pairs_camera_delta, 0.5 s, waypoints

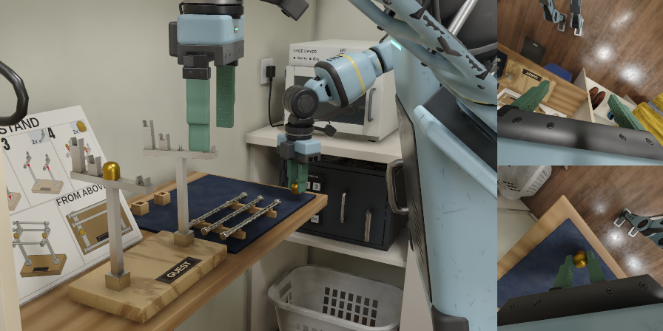R 118 49 1345, -1 96 28, 57 24 -79, 25. L -39 -43 610, -2 96 28, -17 27 -95, 110. Base. Camera 462, 2 -96 -28

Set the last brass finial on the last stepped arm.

R: position x=-56 y=-47 z=-92 rotation rx=+0.2 ry=-36.6 rz=-10.7 grip=-25 | L: position x=+0 y=+0 z=+0 | base forward=+0 left=+0 turn_left=+0.0
